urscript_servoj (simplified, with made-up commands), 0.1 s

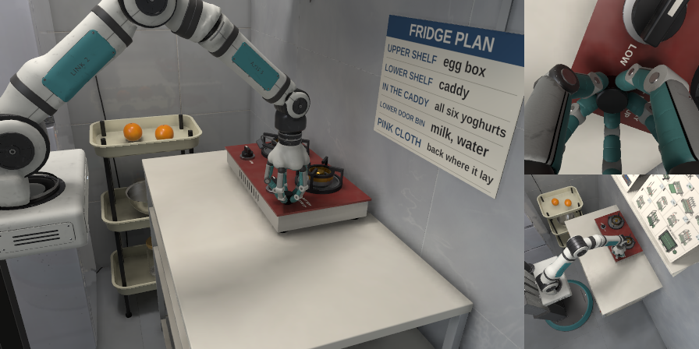R joints -8 41 90 0 49 35, 649 88 95, 0 0 -100, 89 -45 0, 25, tips 0 -19 146, 19 -6 146, 12 17 146, -12 17 146, -19 -6 146. Torso joints 697. Base. Camera 237 -842 626, 31 85 -42, 94 -34 2
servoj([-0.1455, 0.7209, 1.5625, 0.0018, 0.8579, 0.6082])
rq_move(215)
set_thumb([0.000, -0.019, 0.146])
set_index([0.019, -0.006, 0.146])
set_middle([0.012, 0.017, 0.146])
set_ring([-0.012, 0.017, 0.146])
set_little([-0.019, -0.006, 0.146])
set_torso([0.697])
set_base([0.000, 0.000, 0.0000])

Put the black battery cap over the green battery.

servoj([-0.1436, 0.7211, 1.5621, 0.0018, 0.8589, 1.0338])
rq_move(239)
set_thumb([0.000, -0.006, 0.139])
set_index([0.003, 0.002, 0.137])
set_middle([0.001, 0.000, 0.135])
set_ring([-0.003, 0.000, 0.136])
set_little([-0.002, 0.000, 0.137])
set_base([0.000, 0.000, -0.0002])
